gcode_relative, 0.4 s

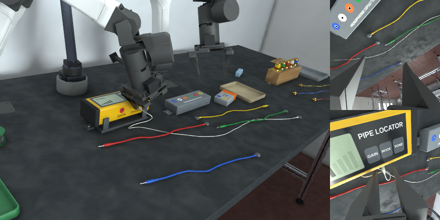R 284 80 71, -2 41 -91, -12 90 41, 31. L 320 314 151, 35 2 -94, 66 70 27, 75. Camera 915 -373 448, -67 59 -45, 59 79 15

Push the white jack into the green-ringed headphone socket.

T1 G91 G1 X16.8 Y-11.4 Z55.2 A-5.0 B-5.5 C-2.3 S75.0
